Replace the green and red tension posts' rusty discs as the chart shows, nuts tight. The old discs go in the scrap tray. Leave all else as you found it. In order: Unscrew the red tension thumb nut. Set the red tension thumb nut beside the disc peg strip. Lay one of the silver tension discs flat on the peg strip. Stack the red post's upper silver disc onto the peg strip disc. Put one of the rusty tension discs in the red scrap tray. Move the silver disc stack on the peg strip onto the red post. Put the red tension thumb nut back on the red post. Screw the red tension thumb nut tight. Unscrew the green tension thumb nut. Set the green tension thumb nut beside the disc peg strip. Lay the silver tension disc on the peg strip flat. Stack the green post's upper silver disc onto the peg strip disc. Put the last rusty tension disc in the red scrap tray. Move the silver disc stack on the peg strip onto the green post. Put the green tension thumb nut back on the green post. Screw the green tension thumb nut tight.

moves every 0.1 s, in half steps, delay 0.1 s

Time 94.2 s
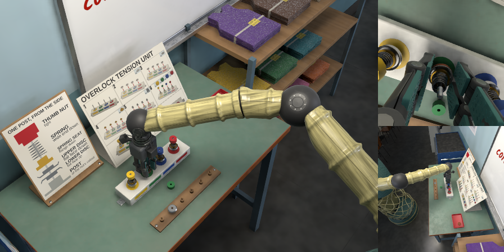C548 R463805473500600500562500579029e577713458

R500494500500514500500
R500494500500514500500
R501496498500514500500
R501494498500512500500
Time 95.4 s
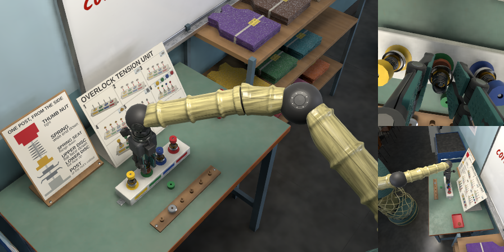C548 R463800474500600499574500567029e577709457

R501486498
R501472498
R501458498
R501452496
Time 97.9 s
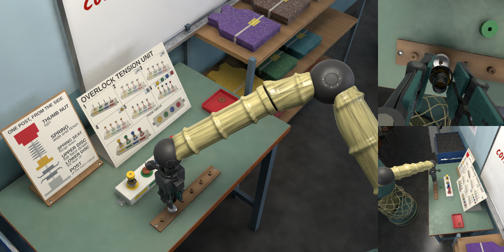C548 R486801439500600499574500567029e593690456

R498542499502500501500e486520504
R498536499
R501524498
R500514500
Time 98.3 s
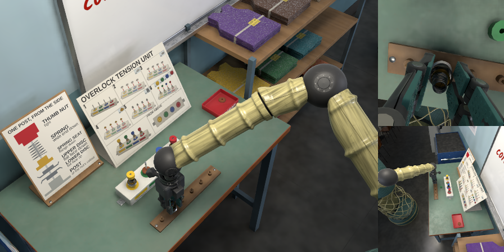C548 R486810439500600500574500567029e590694457

R500510500
R500510500500500500513
R500506500
hold
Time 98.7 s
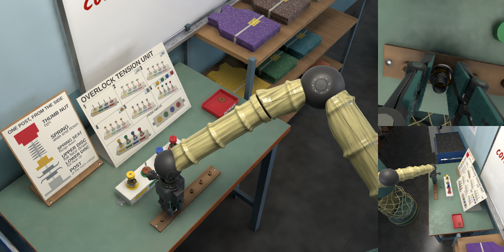C548 R486813439500600500574500567032e589695457

hold
hold
hold
R500488500
R500472500500498500500
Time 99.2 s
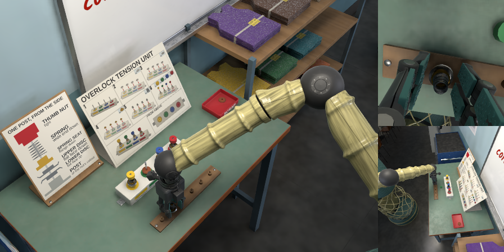C548 R486813439500600500574500567042e589695457

R500452500e517482499
R499438502500498500500e521478500
R492428512500496500500e518478497
R481426528e508482494
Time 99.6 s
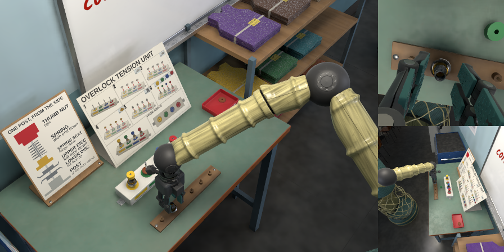C548 R486804440500600500573500568042e592691457

R464436547500498500500e497498497
R454452567498496499500e485516502
R446472579e472532502
R442482585500498500500e463538499
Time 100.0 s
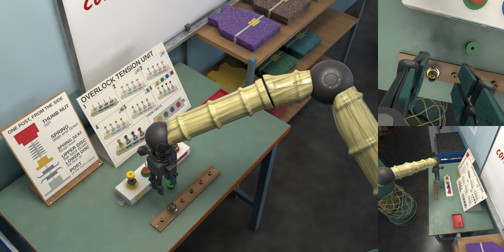C548 R479790450500600500571500570042e592691457

R443492581502498501500e459544498
R450500574502498501500e457546497
R461514559502496501500e461542496
R470526543e470536497
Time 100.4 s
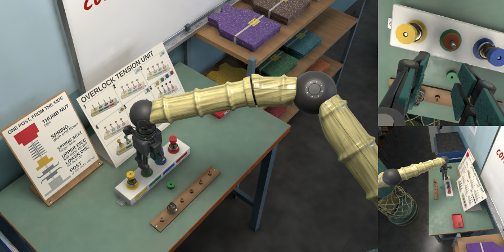C548 R467787467500600499570500571042e583700456

R483540522502498501500e479532500
R493552508502498501500e490530505
R499560504502496501500e494528506
R500562500e494528506
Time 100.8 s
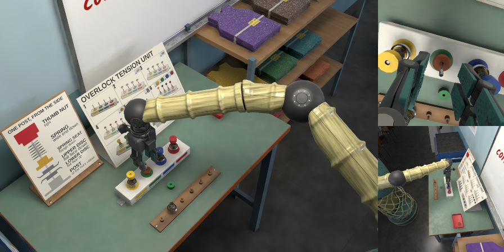C548 R463795473501600499569500573042e578708456

R501548498502498501500e494520505
R501532498e499514504
R500514500500498500500
hold
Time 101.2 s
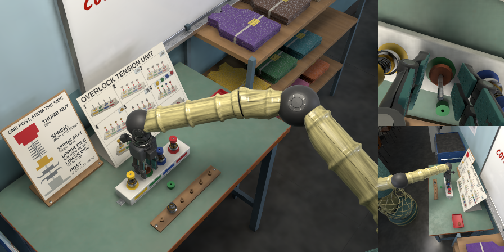C548 R463806473500600500567500574042e577713458

hold
R501498498502500501484
hold
hold
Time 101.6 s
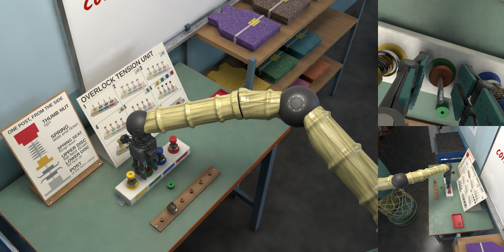C548 R463807473500600500567500575038e577713458

hold
hold
hold
R500486500
R500468500
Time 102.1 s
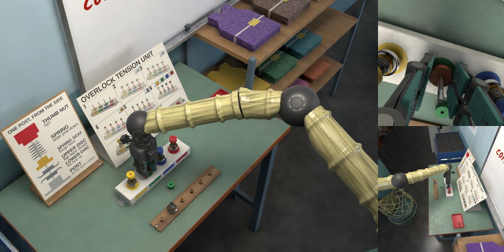C548 R463807473500600500567499575029e577713458

R500450500
R500440500500500500500
R502440501e511476497
R506446506
